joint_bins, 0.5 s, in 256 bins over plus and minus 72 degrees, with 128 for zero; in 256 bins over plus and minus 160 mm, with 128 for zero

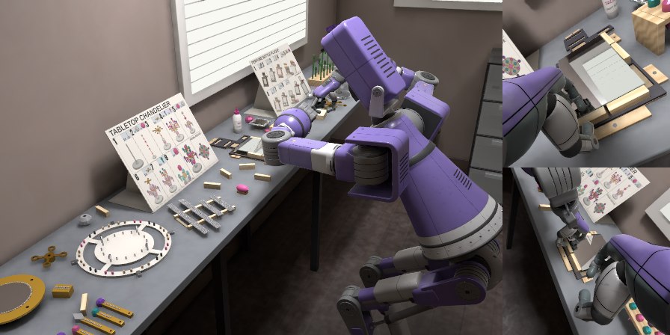R joints 147 85 -92 110 110 -72 -19, 471 -320 153, 0 0 -100, 70 71 0, 11, tips 17 28 106, 18 66 108, 6 44 74, -10 41 66. L joints 120 -2 -87 84 46 -89 94, 562 -153 19, 0 -9 -100, -99 -12 1, 11, tips 18 -28 106, 18 -64 108, 7 -44 71, -10 -41 63. Torso joints 254. Base. Camera -290 1344 827, 50 -74 -45, -84 -54 -3

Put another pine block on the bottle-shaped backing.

128 128 128 128 128 128 128 30 128 128 128 128 128 128 128 128 128 128 128 128 134 129 131 134 133 118 123 29 128 128 128 128 128 128 128 128 129 128 128 129 128 128 128 128
